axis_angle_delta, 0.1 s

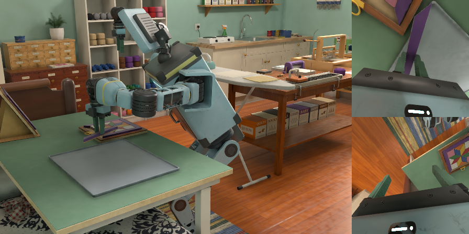R 293 -403 1196, 0 0 -100, 0 100 0, 110. L 499 187 903, 0 0 -100, -64 77 0, 23. Base. Camera 646 1889 1455, -28 -92 -28, -96 29 -1

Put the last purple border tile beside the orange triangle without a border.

right position: 0.0 0.0 0.0
left position: 0.2 -2.9 0.0; rotation: 0.00 0.00 -1.00 18.0; gripper: 2.1
